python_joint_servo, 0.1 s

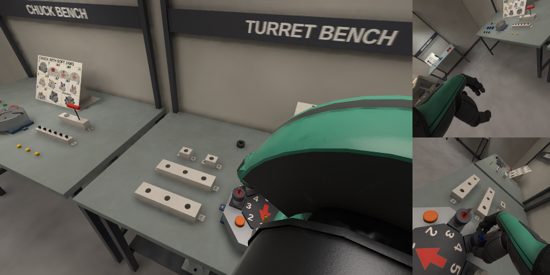R joints 73 116 -119 104 139 -20 -73, 219 -528 118, -2 1 -100, 96 26 -2, 33, tips 15 21 124, 25 69 125, 6 70 125, -10 43 56, -22 42 51. L joints 105 87 -87 109 83 -73 23, 454 406 448, -1 0 -100, -100 -1 1, 43, tips 15 -17 125, 24 -76 125, 6 -76 125, -10 -41 66, -22 -39 59. Torso joints 426. Base. Head -51 38. Camera 56 -67 678, 49 -61 -62, -78 -63 0
right.servo_j([1.266, 2.021, -2.074, 1.823, 2.432, -0.350, -1.283])
right.gripper.move(0.033)
right.move_thumb(0.015, 0.021, 0.124)
right.move_index(0.025, 0.069, 0.125)
right.move_middle(0.006, 0.070, 0.125)
right.move_ring(-0.010, 0.043, 0.056)
right.move_little(-0.022, 0.042, 0.051)
left.servo_j([1.837, 1.526, -1.512, 1.900, 1.441, -1.282, 0.399])
left.gripper.move(0.043)
left.move_thumb(0.015, -0.017, 0.125)
left.move_index(0.024, -0.076, 0.125)
left.move_middle(0.006, -0.076, 0.125)
left.move_ring(-0.010, -0.041, 0.066)
left.move_little(-0.022, -0.039, 0.059)
torso.move(0.426)
base.move(0.000, 0.000, 0.000)
head.move(-0.894, 0.664)

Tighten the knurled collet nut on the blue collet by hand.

right.servo_j([1.263, 2.021, -2.070, 1.824, 2.430, -0.350, -1.280])
right.gripper.move(0.018)
right.move_thumb(0.017, 0.043, 0.118)
right.move_index(0.023, 0.058, 0.122)
right.move_middle(0.006, 0.059, 0.121)
right.move_ring(-0.011, 0.043, 0.055)
left.move_little(-0.021, -0.039, 0.059)
